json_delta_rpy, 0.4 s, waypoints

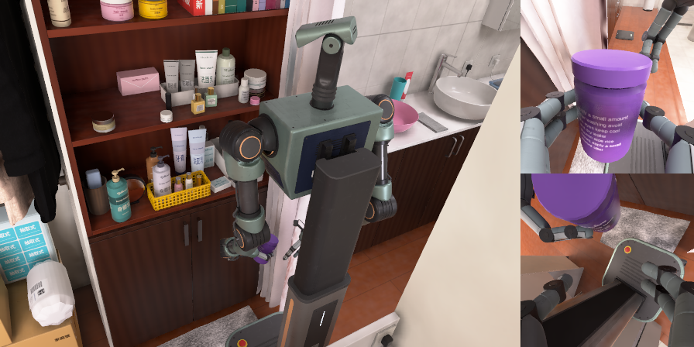R 157 -80 773, 4 60 -80, 42 -74 -53, 84, tips 0 -51 145, 12 49 147, -12 50 147. L 238 -1 766, 16 -81 -56, -98 -17 -3, 65, tips 0 43 145, 12 -39 147, -12 -40 147. Camera -773 709 2120, 67 -43 -61, -48 -87 8

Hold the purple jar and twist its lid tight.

{"right": {"position": {"x": 29.2, "y": 11.9, "z": 8.0}, "rotation": {"roll": -2.2, "pitch": -3.8, "yaw": 8.6}, "grip": 0.67, "thumb": {"thumb_x": 0.0, "thumb_y": -0.4, "thumb_z": -0.1}, "index": {"index_x": 0.0, "index_y": 1.2, "index_z": -0.1}, "middle": {"middle_x": 0.0, "middle_y": 0.3, "middle_z": 0.0}}, "left": {"position": {"x": -50.1, "y": -3.9, "z": -57.4}, "rotation": {"roll": 10.5, "pitch": 2.8, "yaw": -7.6}, "grip": 0.40, "thumb": {"thumb_x": 0.0, "thumb_y": -26.2, "thumb_z": -5.7}, "index": {"index_x": 0.0, "index_y": 22.7, "index_z": -4.0}, "middle": {"middle_x": 0.0, "middle_y": 21.7, "middle_z": -3.9}}}
